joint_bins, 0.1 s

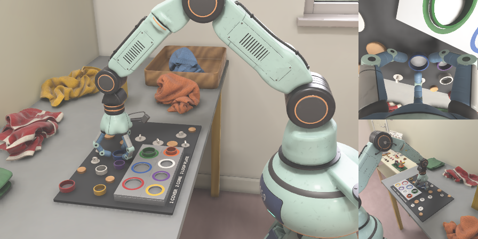R joints 22 34 95 4 44 -86, 478 -203 20, 1 0 -100, 50 87 0, 48, tips 0 -32 133, 27 16 133, -27 15 133. Torso joints 279. Base. Camera 484 840 633, -17 -88 -44, -98 20 -3

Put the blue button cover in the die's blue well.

128 128 128 128 128 128 72 128 132 128 124 126 128 132 126 128 128 128 128 128
